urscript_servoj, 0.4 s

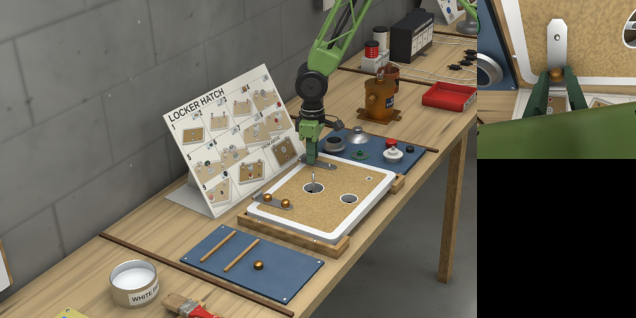R joints 16 38 116 1 26 11, 739 -187 49, 1 1 -100, 46 89 1, 28. Torso joints 644. Base. Camera 1112 1419 979, -9 -87 -48, -99 14 -7
servoj([0.2722, 0.6562, 2.0266, 0.0187, 0.4526, 0.1933])
rq_move(187)
set_torso([0.644])
set_base([0.000, 0.000, 0.0000])

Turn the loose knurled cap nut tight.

servoj([0.2710, 0.6564, 2.0273, 0.0095, 0.4527, -0.4531])
